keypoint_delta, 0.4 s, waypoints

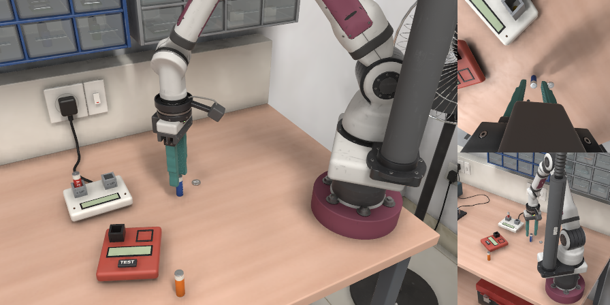R -95 514 708, 0 100 0, 29 0 96, 32. Camera 567, 1 55 84, 100 -1 0

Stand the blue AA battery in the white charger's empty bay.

R500514500500500500500500500
